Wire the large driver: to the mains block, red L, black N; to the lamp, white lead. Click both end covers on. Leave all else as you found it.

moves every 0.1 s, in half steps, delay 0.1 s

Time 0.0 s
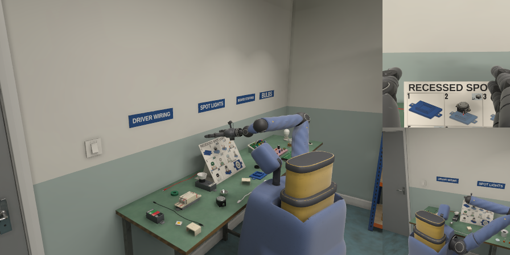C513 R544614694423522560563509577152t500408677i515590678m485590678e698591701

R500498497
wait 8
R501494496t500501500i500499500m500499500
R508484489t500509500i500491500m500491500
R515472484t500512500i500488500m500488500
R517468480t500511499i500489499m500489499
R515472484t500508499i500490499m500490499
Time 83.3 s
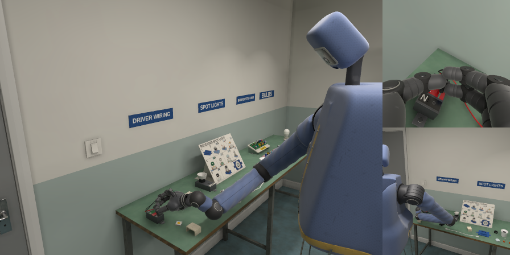C513 R456670556420534549538467586000t500489658i515503659m485508660e604644593

hold
hold
hold
hold
hold
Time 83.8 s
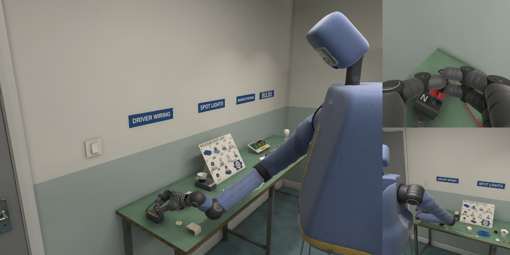C513 R456670556420534549538467586000t500489658i515503659m485508660e604644593

hold
hold
hold
hold
hold
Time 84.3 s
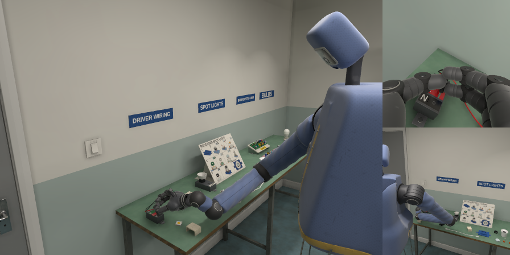C513 R456670556420534549538467586000t500489658i515503659m485508660e604644593

R500516497
R497534498497502500500
R496530499
R497516500e506500502
R499508502e505496506
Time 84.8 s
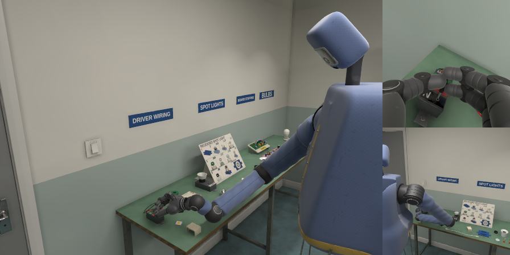C513 R455676556420534549539468586000t500489658i515503659m485508660e605646591

R502506501e506498505
R502504497
R505502494
R508500493
R509498492
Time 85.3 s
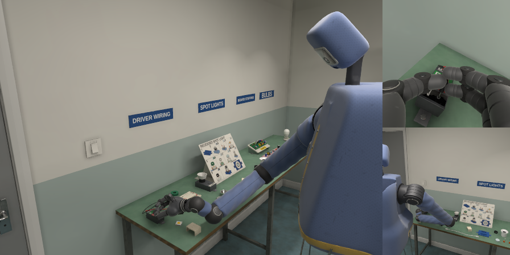C513 R455678557420534549539468586000t500489658i515503659m485508660e606646591

R509500492t500504498m500496498
R510500490i500499499m500495498
R510500490t500505497i500498499
R509502492m500494497
R508500493t500506497i500498499
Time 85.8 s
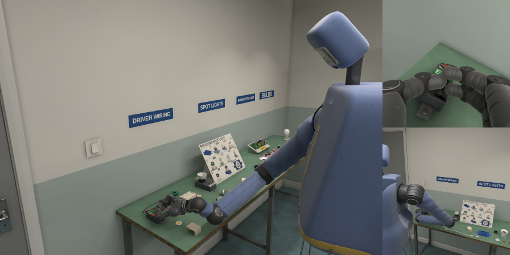C513 R457678555420534549539468586000t500489659i515503658m485509661e606647591

Rt500506496i500497499m500493496
hold
Rt500507496i500497499m500492496
hold
hold
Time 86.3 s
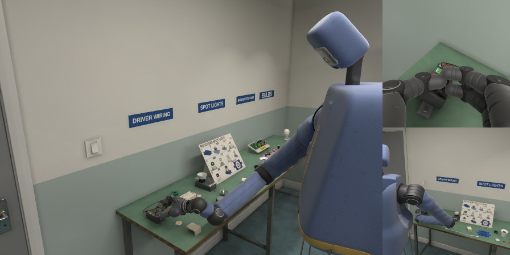C513 R458678555420534549539468586000t500489659i515502658m485509661e607647591

hold
hold
hold
hold
hold
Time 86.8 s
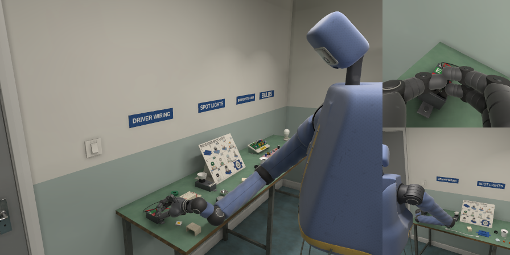C513 R458678555420534549539468586000t500490659i515502658m485509661e607647591

hold
hold
hold
hold
hold
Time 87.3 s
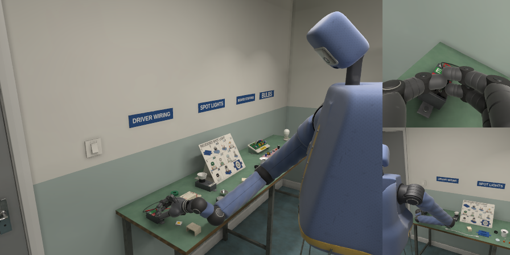C513 R458678555420534549539468586000t500490659i515502658m485509661e607647591

hold
hold
hold
R504502495
R504506495t500511492i500493496m500488493
